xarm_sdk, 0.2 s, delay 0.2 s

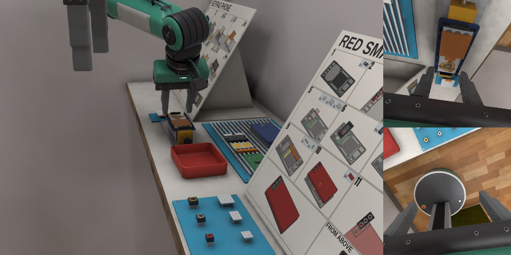R 368 -146 256, 0 0 -100, 0 -100 0, 110. L 468 267 59, -9 45 -89, -98 -20 0, 44. Camera 482 -724 356, 2 94 -33, 100 -2 0
right.set_servo_cartesian([367.8, -145.8, 256.3, 179.9, 0.1, 0.0])
right.set_gripper_position(850)
left.set_servo_cartesian([467.6, 267.2, 58.7, 179.9, 27.3, -78.6])
left.set_gripper_position(339)

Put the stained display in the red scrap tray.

right.set_servo_cartesian([368.0, -146.1, 256.2, 179.9, 0.2, 0.0])
left.set_servo_cartesian([468.0, 267.0, 54.8, 180.1, 26.9, -79.0])
